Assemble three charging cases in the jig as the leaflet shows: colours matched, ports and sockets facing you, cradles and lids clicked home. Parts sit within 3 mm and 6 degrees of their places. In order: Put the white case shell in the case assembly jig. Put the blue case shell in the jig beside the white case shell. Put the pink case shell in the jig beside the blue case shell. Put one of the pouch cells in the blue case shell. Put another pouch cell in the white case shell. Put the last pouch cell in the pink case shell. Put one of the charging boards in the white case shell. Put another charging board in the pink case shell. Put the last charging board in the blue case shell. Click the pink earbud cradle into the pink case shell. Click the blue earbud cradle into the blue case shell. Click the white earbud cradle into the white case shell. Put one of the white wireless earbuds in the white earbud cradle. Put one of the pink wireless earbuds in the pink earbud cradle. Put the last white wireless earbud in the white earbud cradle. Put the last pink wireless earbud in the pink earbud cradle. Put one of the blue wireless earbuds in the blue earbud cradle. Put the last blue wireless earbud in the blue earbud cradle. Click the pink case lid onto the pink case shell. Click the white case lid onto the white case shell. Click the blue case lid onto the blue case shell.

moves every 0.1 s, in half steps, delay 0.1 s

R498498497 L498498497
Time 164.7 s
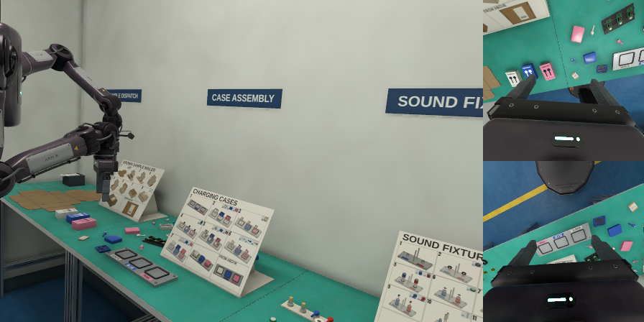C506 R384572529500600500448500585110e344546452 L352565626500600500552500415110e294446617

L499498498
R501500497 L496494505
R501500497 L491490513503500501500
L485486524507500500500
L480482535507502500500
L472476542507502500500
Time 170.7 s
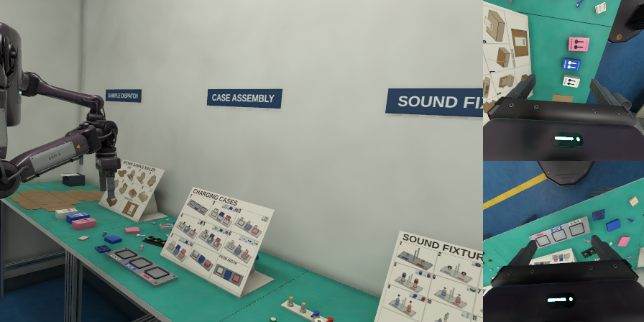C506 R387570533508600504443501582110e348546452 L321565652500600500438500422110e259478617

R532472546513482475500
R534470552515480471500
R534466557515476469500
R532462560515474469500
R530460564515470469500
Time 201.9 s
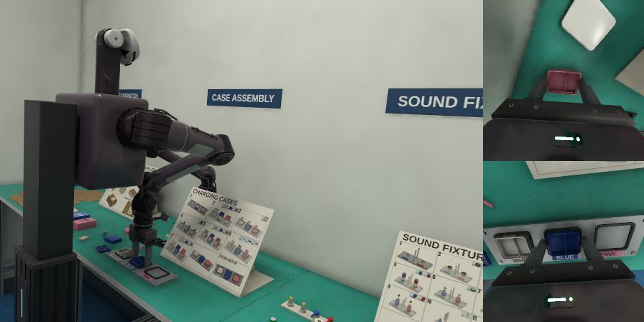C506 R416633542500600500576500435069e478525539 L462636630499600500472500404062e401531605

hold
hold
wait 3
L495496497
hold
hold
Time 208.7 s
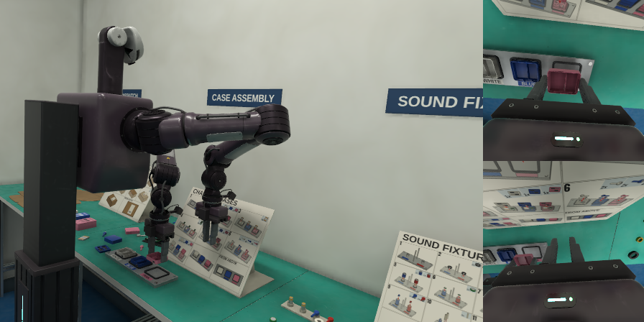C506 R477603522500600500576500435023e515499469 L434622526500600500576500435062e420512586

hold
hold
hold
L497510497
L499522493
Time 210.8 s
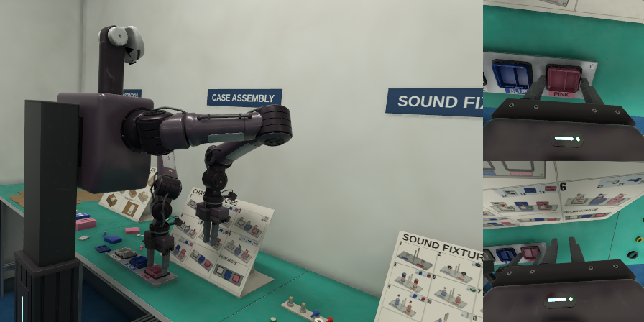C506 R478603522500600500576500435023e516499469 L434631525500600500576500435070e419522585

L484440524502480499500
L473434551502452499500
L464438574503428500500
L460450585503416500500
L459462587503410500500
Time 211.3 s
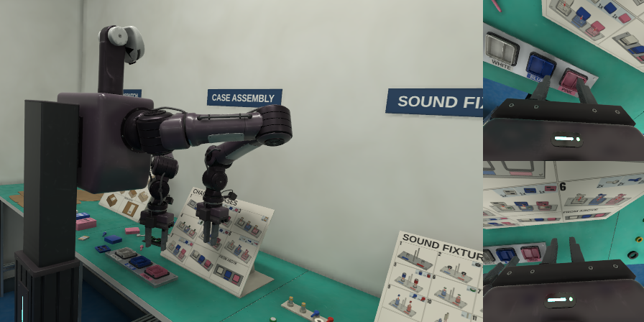C506 R478603522500600500576500435023e516499469 L429615538501600501596500473053e410513597

L461470580504410502500
L464474574504410502500
L466478573504410502500e424478540
L467482572504410502500e434460528
L470484569504410502500e432468525
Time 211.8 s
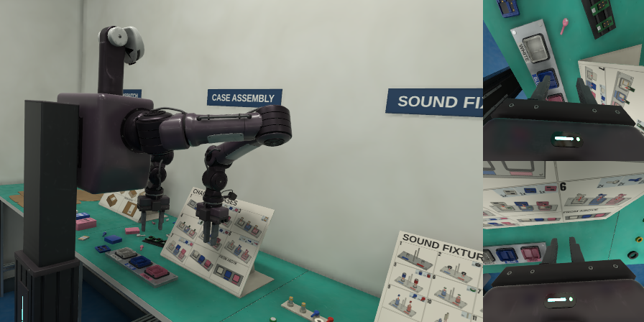C506 R478603522500600500576500435023e516500469 L419608560497600503582500557053e388508613

L473486566503410503500e429486522
L477490568501410504500
L484492567503410503500
L491496566503410503500
L497500566501410504500
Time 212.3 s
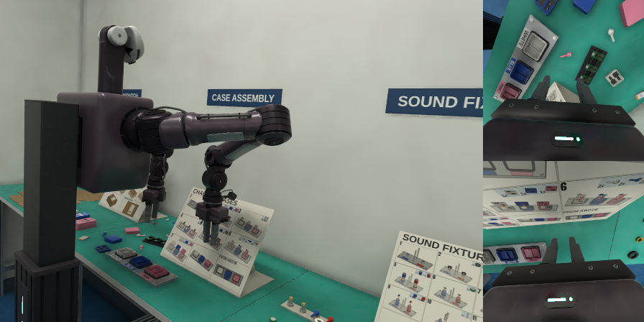C506 R478603522500600500576500435023e516499469 L413605579492600501509500600053e368504619

L503502564498410504500
L507504563500412503500
L510506563500412503500e479506500
L514508562498410501500
L517508562498410501500
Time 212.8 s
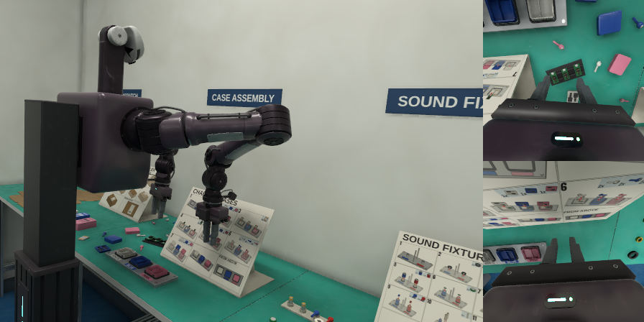C506 R478603522500600500576500435023e516499469 L415606597492599492429500571053e357506620

L517508562497410503500
L520508565498410501500
L523510565497412500500
L523510565497412500500
L521510567497410500500e499514498
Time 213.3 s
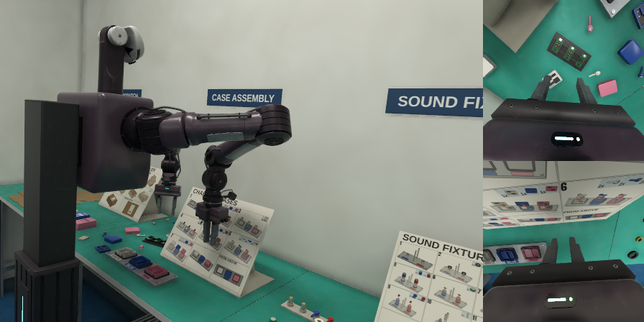C506 R478603522500600500576500435023e516499469 L421609616501599485400500491053e352512620

L522512571499410498500e502516499
L525512574499410498500e511518501
L528514577499410498500
L526516581500410497500
L528518587500412497500
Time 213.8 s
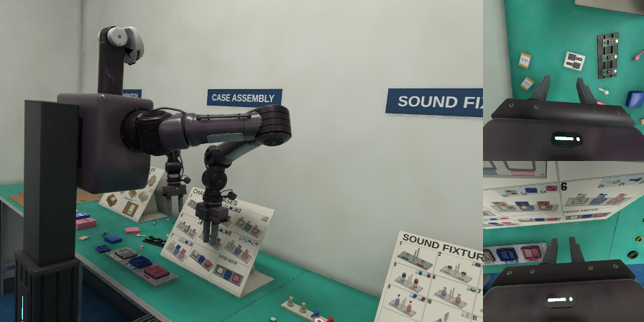C506 R478603522500600500576500435023e516500469 L428613637514598489443499418053e353516620

L530520591499414496500
L528524587502424496500
L523526575502438499500
L516526555502454499500
L511522533502472499500
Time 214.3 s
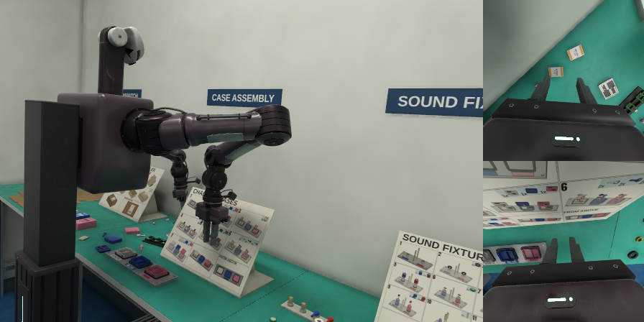C506 R478603522500600500576500435023e516500469 L435620661520598501512499401053e364524618

L503516516502486499500
L501508504
hold
hold
hold
hold
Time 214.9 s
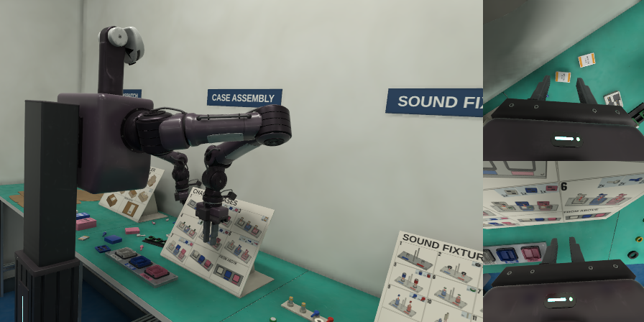C506 R478603522500600500576500435023e516500469 L436623664520598504521500402053e369527617

hold
L500496494
hold
L500498494
L499498496
hold
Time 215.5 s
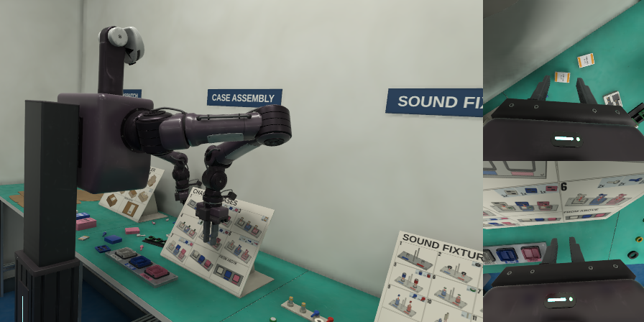C506 R478603522500600500576500435023e516500469 L437623664520598504521500402053e369527617

hold
L497508497
L496520498
L496532498500498500500
L496536498
L495536497
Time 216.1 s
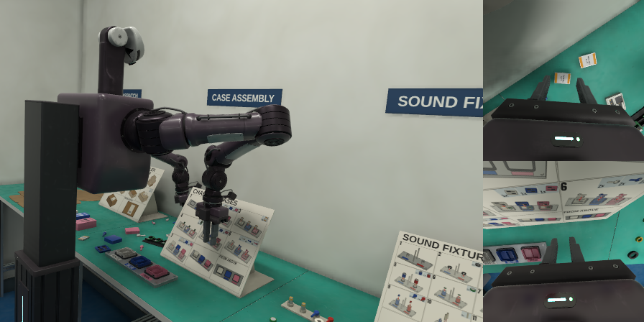C506 R478603522500600500576500435023e516500469 L437628664520598504522499402053e370530616

L499530498
L497522497
L497512497
L497506497
hold
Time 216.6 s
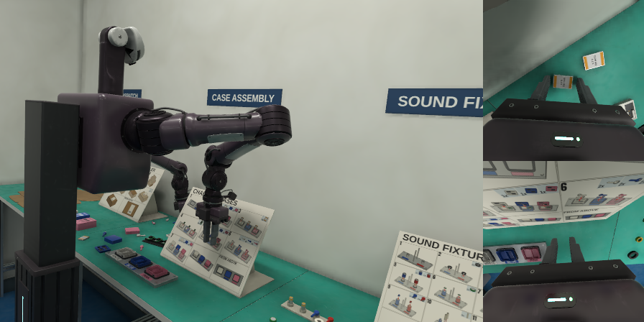C506 R478603522500600500576500435023e516500469 L436635664520598504522500402053e374534614

hold
L497496497500500500486
hold
hold
L497498497
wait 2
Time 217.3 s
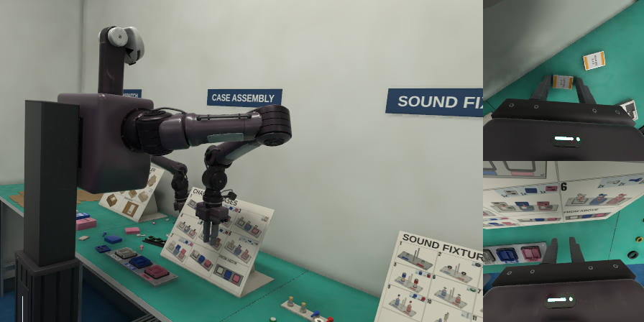C506 R478603522500600500576500435023e516500469 L436636664520598504522499402043e374534614

L497498497502500499497
hold
L497498497500500500500
hold
hold
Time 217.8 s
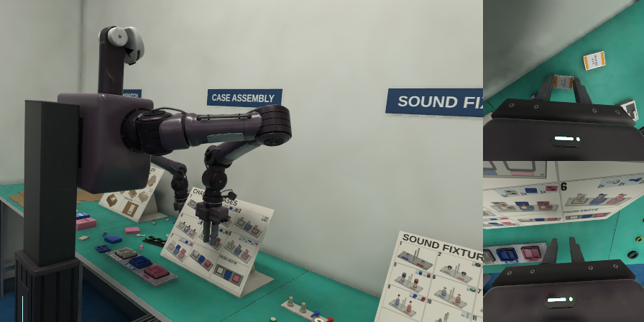C506 R478603522500600500576500435023e516500469 L436636664521598504522500402040e373534614

L497488497
L499472496e497482505
L496452490500502500500e482470513
L494436478500504500500e465466515
L489434448500508500500e445468516
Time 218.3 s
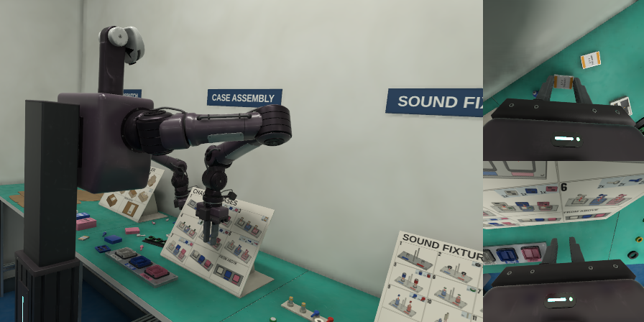C506 R478603522500600500576500435023e516499469 L436630663520598504521500402040e370530616

L486442417500514500500
L480458395500520500500
L478474381500524500500
L478488372500528500500
L480494371498530501500e466494498
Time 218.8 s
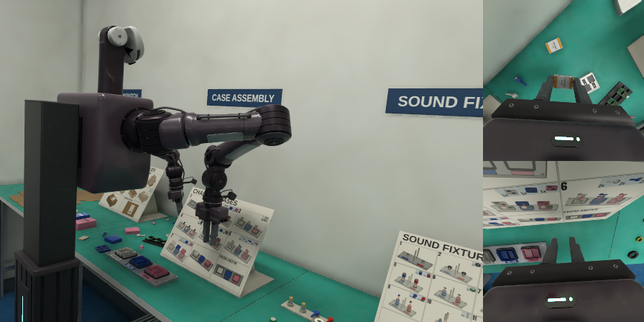C506 R478603522500600500576500435023e516499469 L432617640521598502507501400040e350524619

L478496372498530501500
L478496372498532501500
L476496369497532500500
L476496372499532498500
L476496372500532500500e508506501
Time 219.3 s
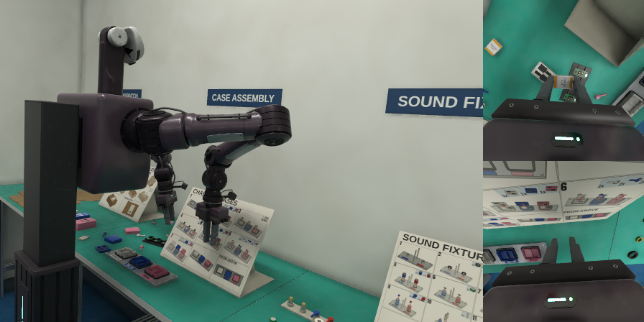C506 R478603522500600500576500435023e516500469 L426616605520598495477500403040e343524618

L476494372498532501500e524504503
L478492375498530501500
L478492375500530500500
L477494374500526500500
L477496377500522500500
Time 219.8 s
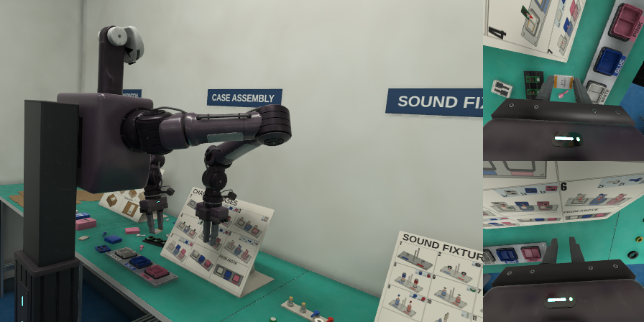C506 R478603522500600500576500435023e516499469 L420614570518598490449500414040e349527618

L480500392498520501500
L483508411498516501500e567528489
L487516440500510500500
L492522464499506498500
L495518483
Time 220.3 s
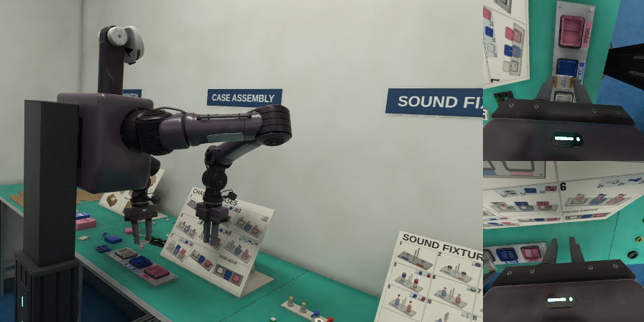C506 R478603522500600500576500435023e516499469 L415616543515598487435500424040e367536615

L495510494500500500500
L497504500
hold
hold
hold
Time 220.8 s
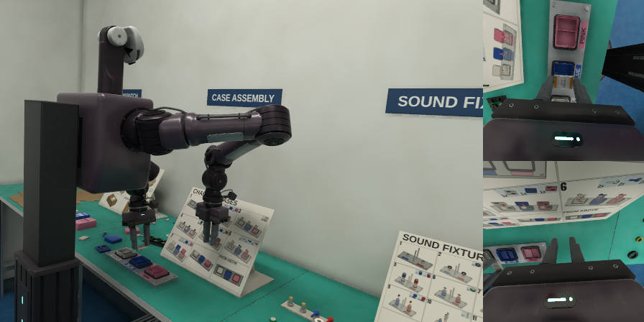C506 R478603522500600500576500435023e516499469 L415619541515598486435500424040e368538614

L497500500
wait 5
L496510501
L491522505
L491530505
L491534505
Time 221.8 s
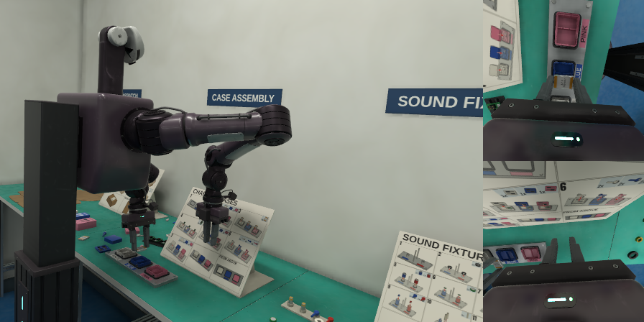C506 R478603522500600500576500435023e516499469 L414621542515598487435500424040e366539614

L494532502
L497526500
L497518500
L497510500500500500505
L499504498
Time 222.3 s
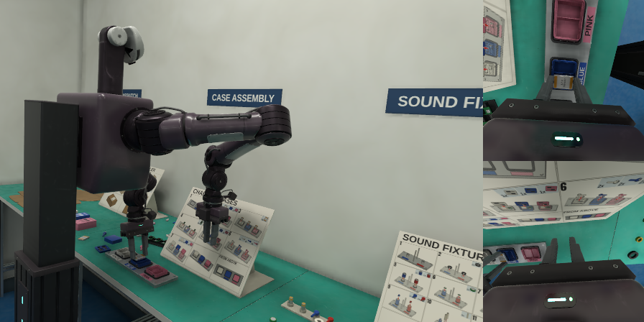C506 R478603522500600500576500435023e516499469 L413629543515598487435500424040e362542613

hold
hold
hold
hold
hold
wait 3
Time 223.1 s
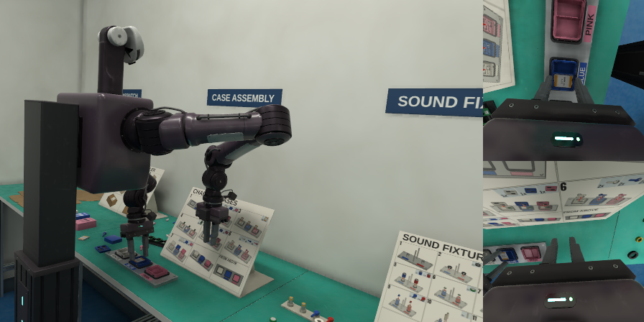C506 R478603522500600500576500435023e516499469 L413630542515598486435500424045e362543613

L498500501
hold
hold
L497500500
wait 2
L499490498
L498478501502500499508
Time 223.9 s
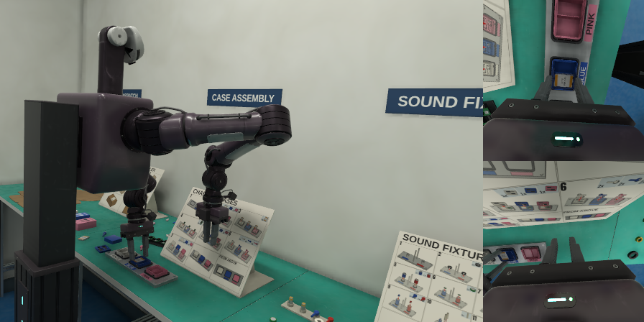C506 R478603522500600500576500435023e516499469 L413630543515598486435500424045e362542613

L498458507502496499500e506476510
L496442520503490503500e510464515
L491434548506474510500e510450518
L481434575509458516500e510420520
L470446596510450520500e489410523
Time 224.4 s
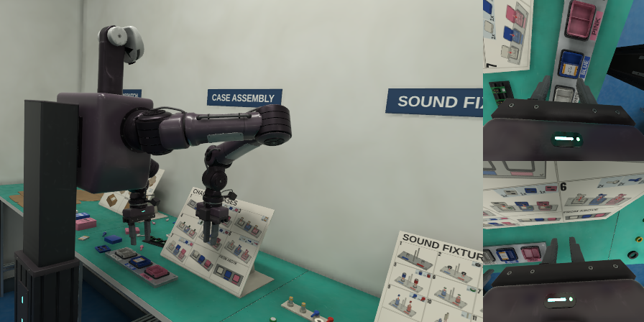C506 R478603522500600500576500435023e516499469 L412616550513599492446500416053e363535616

L459466608511448522500
L445492604506464516500
L432512595502484509500
L415528582503494503500
L406534566
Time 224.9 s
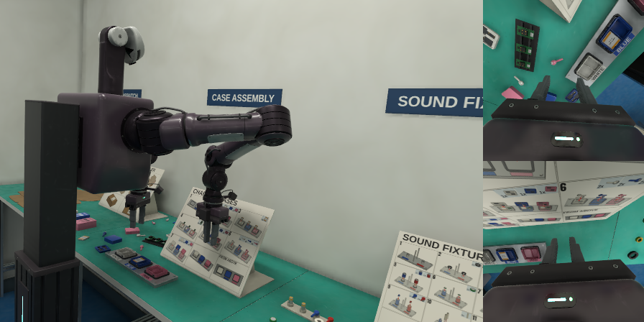C506 R478603522500600500576500435023e516500469 L398612578500600500476500403053e344520618

L397530553500500500500
L391524543
L387514532
L384508525
L384504519
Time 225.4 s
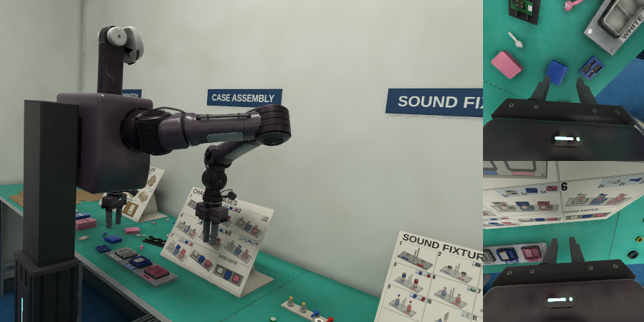C506 R478603522500600500576500435023e516500469 L368619591500600500476500403053e306515600

L388502515e422466384
L401504512e445476404
L422510508e468482430
L445516503e484488461
L466516501e494494484
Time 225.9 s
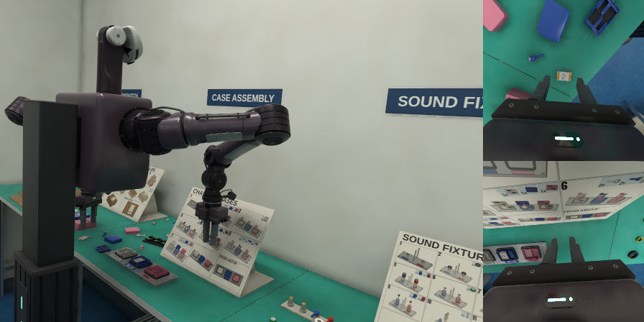C506 R477603522500600500576500435023e516499469 L341621595500600500477500403053e287506573

L484514500e500498500
L493510498e502498506
hold
hold
hold
hold
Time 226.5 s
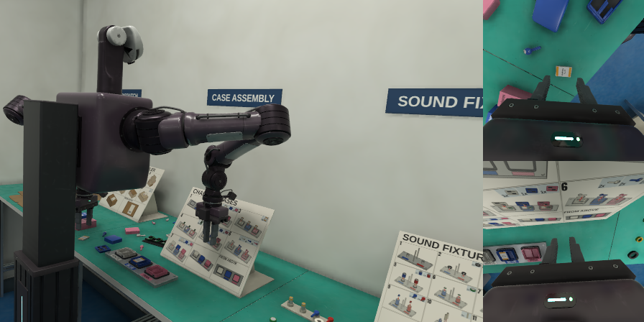C506 R478603522500600500576500435023e516499469 L338624595500600500476500403053e286505571

hold
L503498497
hold
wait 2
L500512497
L500526497
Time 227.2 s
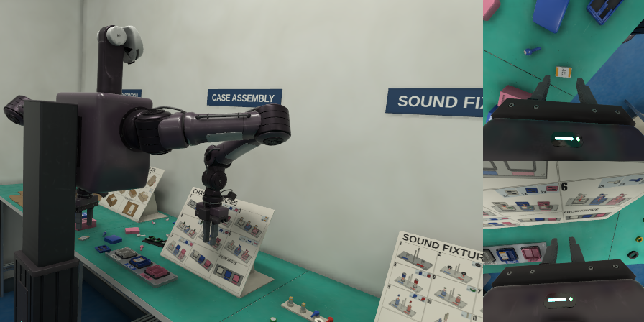C506 R478603522500600500576500435023e516499469 L338624595500600500476500403053e286505571

L502534499
L502536499
L500532497e518506535
L500526497e516502531
L500518497e514504525
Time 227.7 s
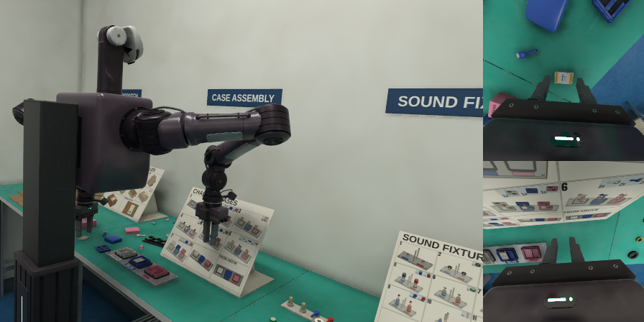C506 R478603522500600500576500435023e516499469 L338633595500600500476500403053e290507580

L499512498e510502518
hold
hold
L500498497502498499486
hold
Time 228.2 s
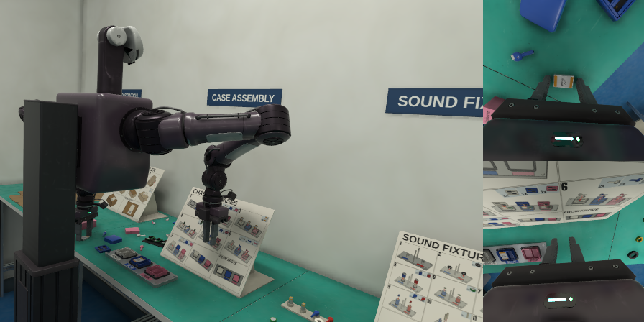C506 R478603522500600500576500435023e516499469 L338636595500600500476500403053e292508583

L500498497500500500500
hold
hold
L499500498
L499500498500500500497
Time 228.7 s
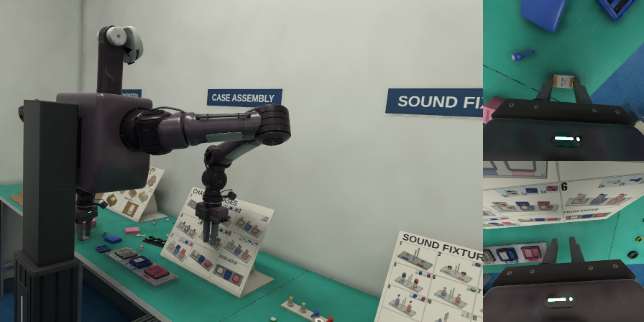C506 R478603522500600500576500435023e516499469 L338636595500600500477500403040e292508583

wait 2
L499490498
L502478499500502500500
L511460498500506500500
L524444497500516500500
L550444496500540500500
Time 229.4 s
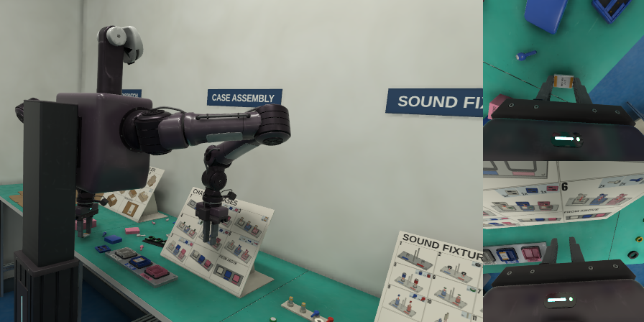C506 R478603522500600500576500435023e516499469 L339631595500600500475500403040e290506580

L575452498500564500500
L587464499500578500500
L588474497500586500500
L584482495500586500500
L577488494500586500500
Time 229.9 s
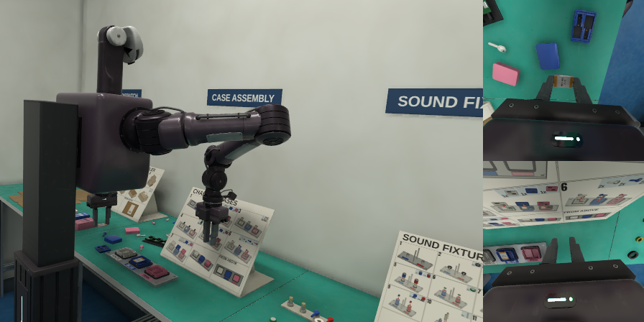C506 R478603522500600500576500435023e516499469 L359619595500600500423500436040e296510590

L574492493502586499500
L571492493502586499500
L568494493500584500500e574520554
L567496492500584500500e576514550
L567494492500586500500e578514543
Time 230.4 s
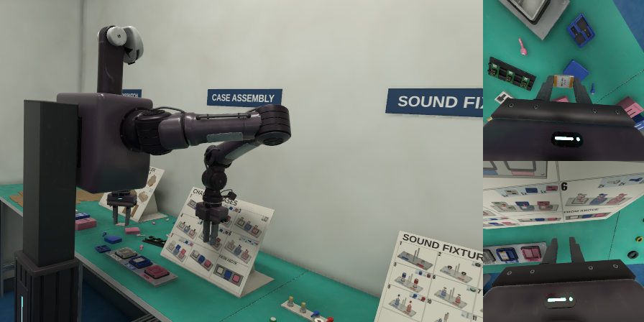C506 R478603522500600500576500435023e516499469 L380617594500600500401500514040e314517606

L566496487500586500500e578514538
L565496483502586499500e579510532
L564496479502586499500
L557494468500584500500
L547494456500580500500
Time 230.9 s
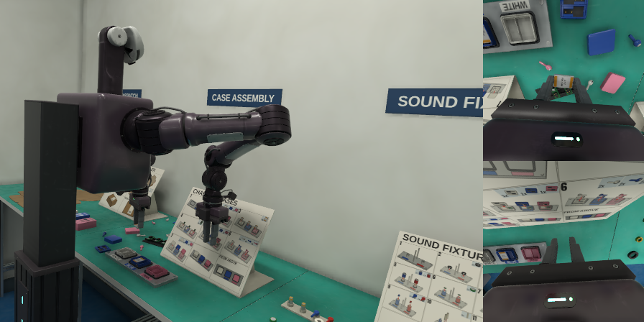C506 R478603522500600500576500435023e516499469 L399616590500600500444500583040e335521616

L521492442500580500500
L493490432500582500500
L472490426499582498500e528490505
L458492425499580498500e532480504
L458500428500570500500e538498501
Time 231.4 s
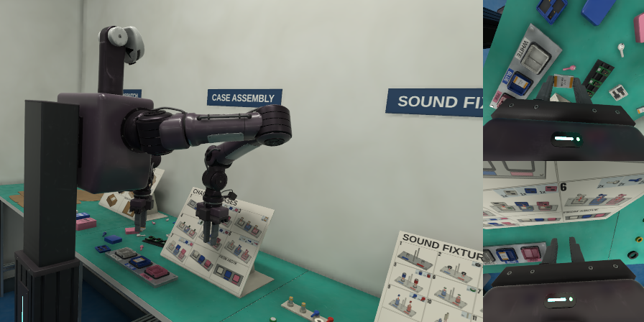C506 R478603522500600500576500435023e516499469 L402614574500600500521500598040e350521619

L464510435500556500500e536516498
L477520456498540501500
L487526477498526501500
L492520488500512500500
L496510498
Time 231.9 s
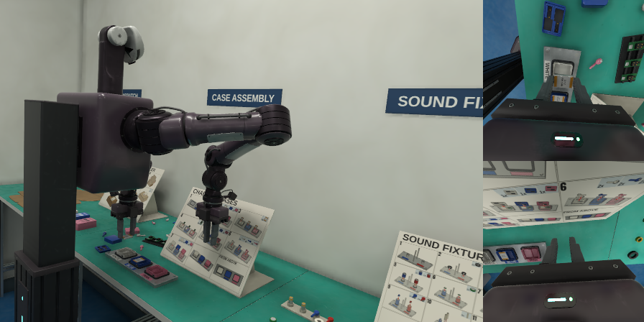C506 R478603522500600500576500435023e516499469 L395618560500600500564501576040e358524619

L497504500
hold
hold
hold
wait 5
L499510498
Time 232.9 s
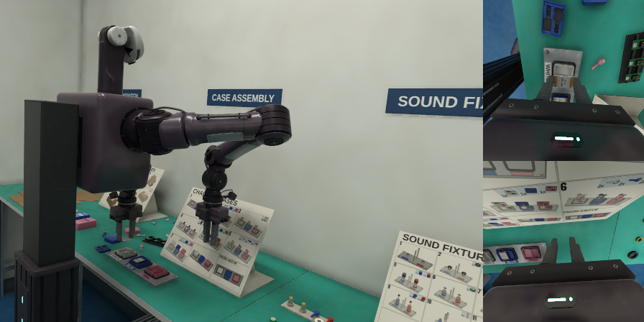C506 R478603522500600500576500435023e516499469 L394620560500600500565500576040e358525618

L497522500500502500500
L496530501
L496534501
L497530500
L497524500
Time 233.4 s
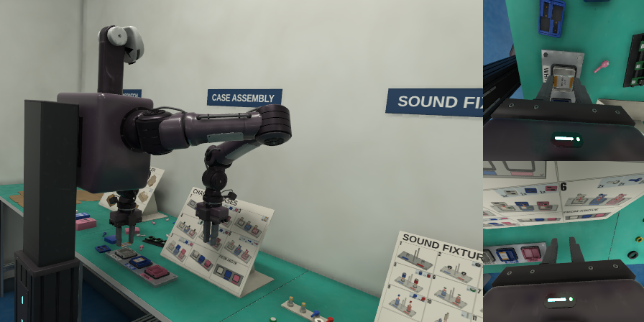C506 R478603522500600500576500435023e516499469 L394626560500600500566500575040e356529618

L500518500
L499512498499500498505
hold
L499500498
hold
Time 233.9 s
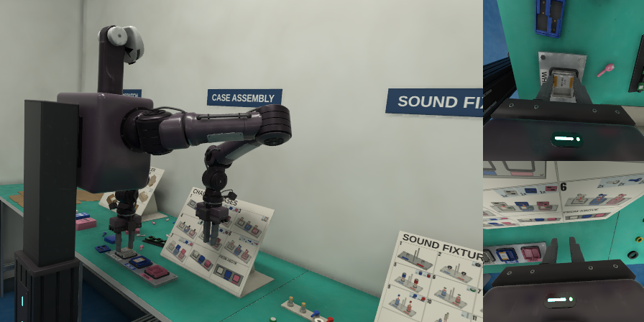C506 R478603522500600500576500435023e516499469 L394631560500600500566500575040e355531617

hold
hold
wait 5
L499488498
L500476500500500500507
L505462509501494502500
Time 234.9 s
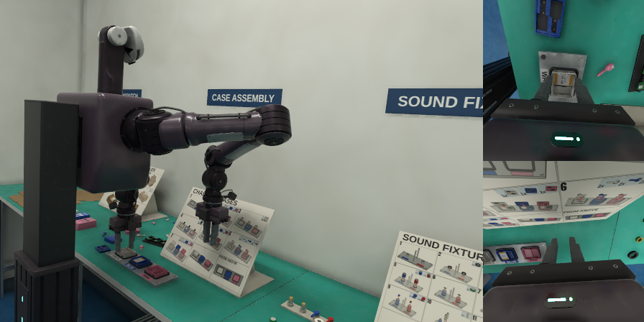C506 R478603522500600500576500435023e516499469 L394630560500600499566500575045e355530617

L511452522501482502500
L524458543501460502500
L537470563501436502500
L542482572501422502500
L541490571501416504500e497486503
